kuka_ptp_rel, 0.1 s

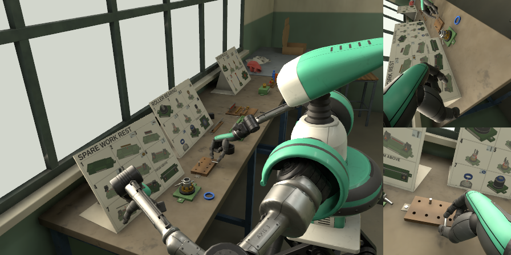R joints 99 91 -119 127 38 -30 82, 453 -277 45, 17 39 -90, 98 -20 9, 8, tips 15 30 125, 15 62 125, 6 43 74, -10 40 66, -22 39 60. L joints 52 74 -41 107 103 -66 -73, 496 283 147, 42 6 -91, -2 100 6, 39, tips 15 -10 125, 15 -83 126, 6 -44 74, -10 -40 66, -22 -39 59. Torso joints 275. Base. Camera -14 896 782, 40 -81 -42, -90 -43 -3

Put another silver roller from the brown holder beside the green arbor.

R: PTP_REL {A1 -1.19, A2 -0.98, A3 -0.63, A4 2.64, A5 -8.89, A6 -6.99, A7 14.20}
R: GRIP(7.5)
L: GRIP(38.6)
